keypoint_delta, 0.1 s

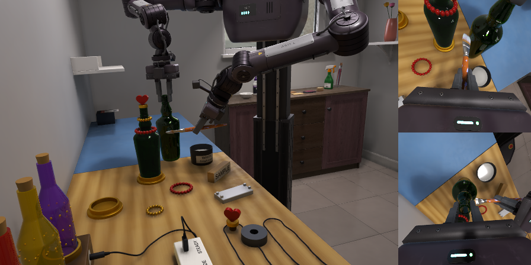R -134 163 1061, 0 100 0, 97 0 -25, 26. L -22 266 990, -54 79 27, 19 -20 96, 10. Base. Camera 429, -2 27 96, 100 6 0

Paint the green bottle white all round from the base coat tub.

R500498500525500492474500505 L499521503499501493503498512 B500500500
